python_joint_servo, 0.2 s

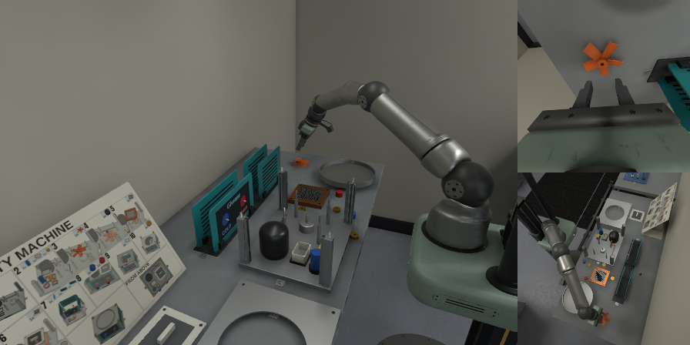R joints 35 60 -13 54 34 53 122, 656 -447 94, 40 1 -92, -2 100 0, 42. Torso joints 510. Base. Camera 174 906 671, 42 -79 -44, -90 -44 -5
arm.servo_j([0.604, 1.041, -0.232, 0.937, 0.590, 0.932, 2.125])
arm.gripper.move(0.042)
torso.move(0.510)
base.move(0.000, 0.000, 0.000)

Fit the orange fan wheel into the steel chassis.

arm.servo_j([0.609, 1.051, -0.219, 0.957, 0.603, 0.899, 2.104])
